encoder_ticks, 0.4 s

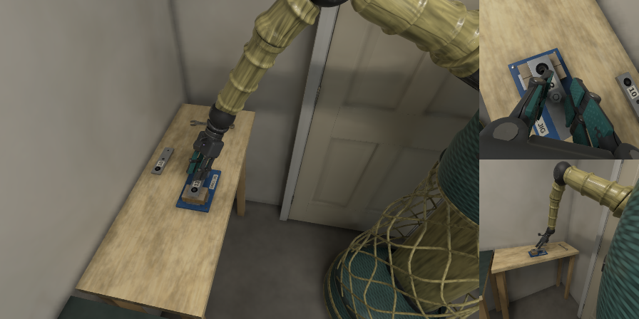R joints 118 3 -20 96 101 -34 53, 851 -374 89, 49 23 -84, 43 -91 0, 30. Torso joints 832. Base. Camera 849 262 819, -16 -66 -73, -97 24 -1
3392,2086,1823,3138,3195,1664,2645,30,832,0,0,2048

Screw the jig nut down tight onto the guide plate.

3356,2000,1743,3064,2908,1611,2909,30,832,0,0,2048
